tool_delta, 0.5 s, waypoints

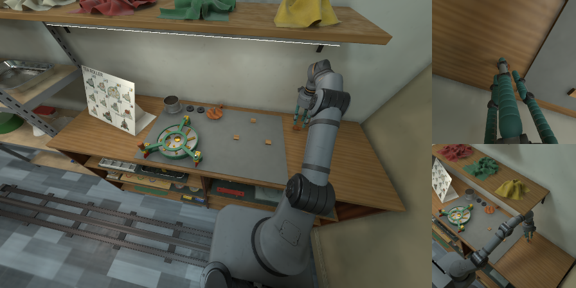R 490 597 593, 20 98 -2, -65 11 -75, 41. Base. Camera 675, 0 81 59, 100 0 0

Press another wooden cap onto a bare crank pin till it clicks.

R484495512502503507500 B500500500
